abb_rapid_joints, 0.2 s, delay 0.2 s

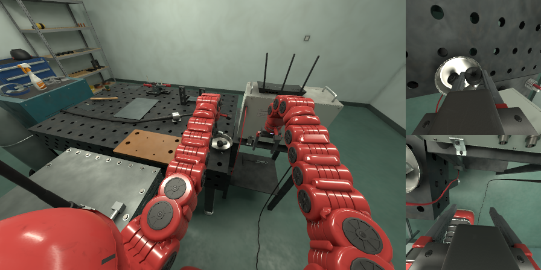R joints 19 35 -13 2 7 -36 9, 718 -159 107, 0 0 -100, 0 -100 0, 80. L joints -18 33 9 3 0 -29 96, 816 114 100, 34 -4 -94, 94 13 33, 39. Torso joints 605. Camera 168 21 630, 73 19 -66, 25 -97 0
T_ROB_R: MoveAbsJ [19.1,34.7,-13.2,1.6,6.7,-36.2,8.7], vmax, fine, tool0;
T_ROB_R: g_MoveTo 80.0;
T_ROB_L: MoveAbsJ [-17.6,32.5,9.2,2.6,0.4,-29.3,96.2], vmax, fine, tool0;
T_ROB_L: g_MoveTo 38.8;
Set_torso [605.0];

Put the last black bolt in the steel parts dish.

T_ROB_R: MoveAbsJ [19.3,34.6,-13.3,1.7,6.7,-36.3,8.8], vmax, fine, tool0;
T_ROB_L: MoveAbsJ [-19.0,31.7,10.4,4.1,1.4,-30.4,95.5], vmax, fine, tool0;
T_ROB_L: g_MoveTo 30.3;
